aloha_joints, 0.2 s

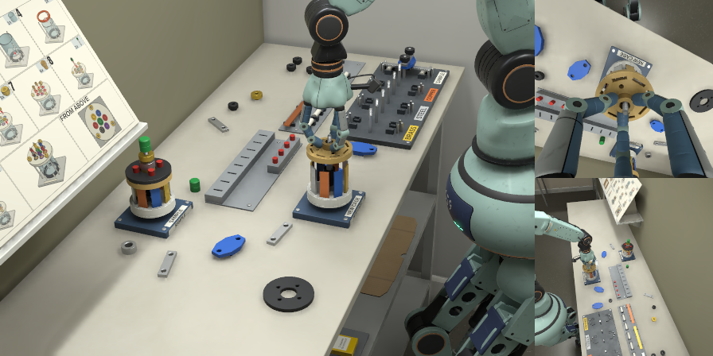R joints 2 2 127 1 44 -56, 336 -8 158, -2 1 -100, 61 80 0, 21, tips 0 -18 146, 16 12 145, -17 7 146. Torso joints 280. Base. Camera 636 1422 977, -10 -84 -52, -99 15 -4
[0.033, 0.043, 2.220, 0.023, 0.764, -0.969, 0.15, 0.000, -0.018, 0.146, 0.016, 0.012, 0.145, -0.017, 0.007, 0.146, 0.280, 0.000, 0.000, 0.000]

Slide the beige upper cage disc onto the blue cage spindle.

[0.033, 0.045, 2.220, 0.022, 0.761, -0.968, 0.05, 0.001, 0.001, 0.136, -0.009, -0.004, 0.129, 0.008, -0.005, 0.131, 0.279, 0.000, 0.000, 0.000]
